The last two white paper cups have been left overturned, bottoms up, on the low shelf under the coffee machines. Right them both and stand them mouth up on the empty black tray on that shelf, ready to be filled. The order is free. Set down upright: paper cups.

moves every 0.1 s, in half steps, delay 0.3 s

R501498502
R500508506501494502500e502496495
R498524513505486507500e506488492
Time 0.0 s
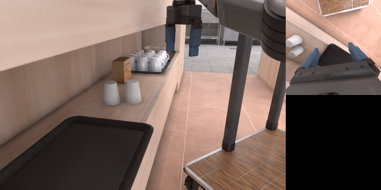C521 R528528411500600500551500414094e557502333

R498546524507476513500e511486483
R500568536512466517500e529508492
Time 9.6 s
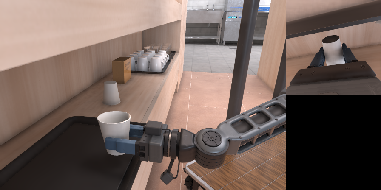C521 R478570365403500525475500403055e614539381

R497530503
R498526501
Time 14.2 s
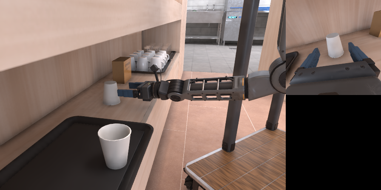C521 R478574467409510540540500592094e608542404

R457508522502500506500
R451512524502500506500
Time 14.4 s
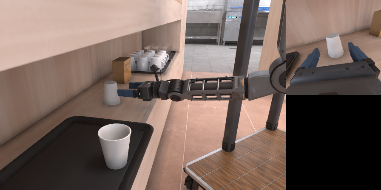C521 R478574467409510540540500592094e608542404

R449510529502500506500
R449510524501500504497
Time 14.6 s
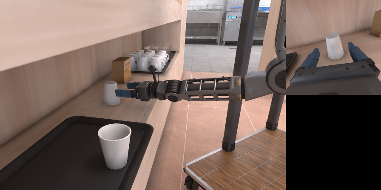C521 R475575469409510540540500591094e604543405

R457508522501500504500
R467506516501500502497
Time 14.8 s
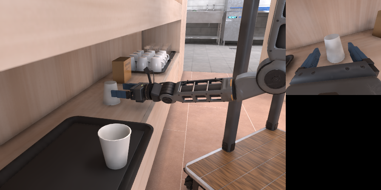C521 R469576471409507540540500591091e597543406

R482502509
R494498502500500500497
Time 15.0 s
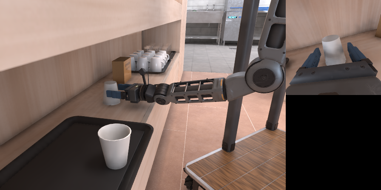C521 R464578474409505540540500591088e590543408

hold
R502498499500500500497
